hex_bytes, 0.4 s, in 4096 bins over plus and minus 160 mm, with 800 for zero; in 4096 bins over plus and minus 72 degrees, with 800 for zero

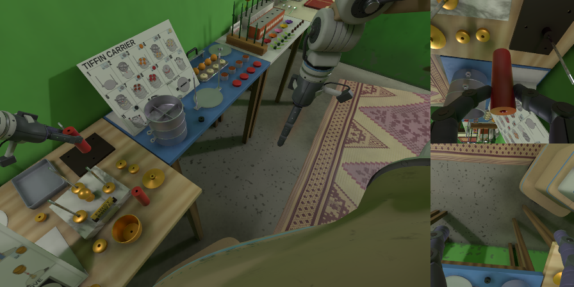R 206 393 356, 0 100 -1, -53 -1 -85, 126, tips 0 -74 146, 0 74 147. L -397 426 335, 20 85 49, -92 -1 38, 21, tips 0 19 145, 0 -18 145. Base. Camera 623, 0 81 59, 100 0 0

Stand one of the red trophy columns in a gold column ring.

7FE8057FE8008008000008008008008008008009AF80446F8BA7FC930F35800800800800800800800800800
